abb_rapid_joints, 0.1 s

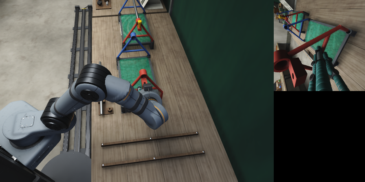R joints 48 18 32 104 29 89 -133, 504 -300 196, 64 51 -57, 33 -85 -40, 20. Torso joints 704. Base. Camera 7 -566 944, 51 31 -81, 53 -85 1
MoveAbsJ [47.8,18.4,31.6,104.5,29.2,89.0,-132.9], vmax, fine, tool0;
g_MoveTo 19.7;
Set_torso [704.2];
Set_base [0.0,0.0,0.0];

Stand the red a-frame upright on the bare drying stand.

MoveAbsJ [48.1,18.5,33.1,105.0,30.0,89.0,-134.8], vmax, fine, tool0;
g_MoveTo 0.0;
